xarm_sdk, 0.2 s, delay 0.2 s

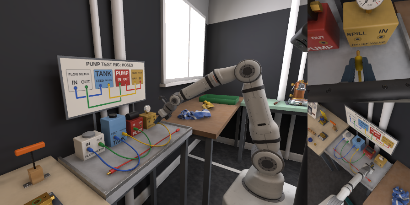R 637 137 65, 65 12 -75, 18 -98 0, 16. Camera -46 781 391, 73 -66 -20, -67 -74 -2
arm.set_servo_cartesian([637.1, 137.1, 64.6, -179.8, -41.2, 10.2])
arm.set_gripper_position(120)

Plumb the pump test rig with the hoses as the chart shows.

arm.set_servo_cartesian([641.5, 137.8, 60.0, -179.8, -41.2, 11.2])
arm.set_gripper_position(2)
